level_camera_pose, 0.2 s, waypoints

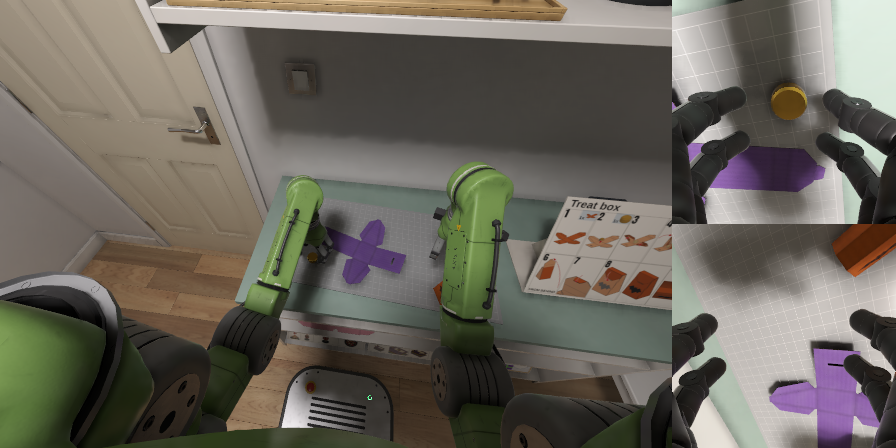R 290 532 340, 23 95 23, -47 31 -82, 92, tips 18 -54 147, 18 54 147, -18 54 147, -18 -54 146. L -73 661 377, 0 100 -1, -91 0 41, 52, tips 18 34 146, 18 -34 146, -18 -34 147, -18 33 147. Base. Camera 1523, 0 81 59, 100 0 0
R572633335523595523453531418092t500500500i500500500m500500500r500500500 L482665344500600499409500541052t500500500i500500500m500500500r500500500 B500500500

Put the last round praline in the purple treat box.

R572633335523595523453531417092m500501500 L481674345500600500410500544053t500499501m500499500 B500501500
